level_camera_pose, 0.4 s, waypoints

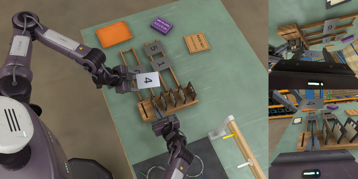R 101 1204 465, -32 42 85, 93 0 36, 5. L 4 1123 571, 60 75 27, -14 -23 96, 67. Camera 1270, 0 90 43, 100 0 0
R525801366468542585593500536005 L501781393560575527486477596067

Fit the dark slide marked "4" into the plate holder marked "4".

R525801366468542585593500536000 L512765392563573527544437564058
